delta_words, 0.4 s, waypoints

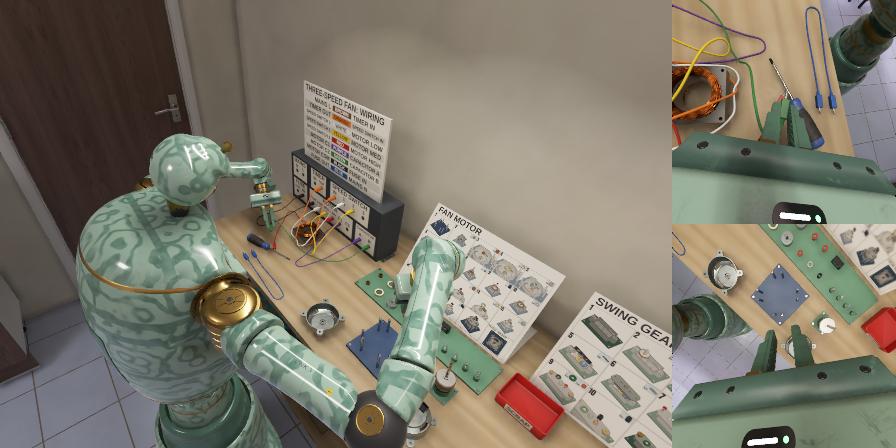R 194 645 552, -3 96 29, 100 0 10, 22. L -213 847 1104, 22 77 -60, -94 1 -33, 11. Base. Camera 932, 2 60 80, 100 -4 0

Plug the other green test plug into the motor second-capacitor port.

R right 0 L right 64 up 32 near 54 tipnear 1 ccw 29 close 11 B500500500
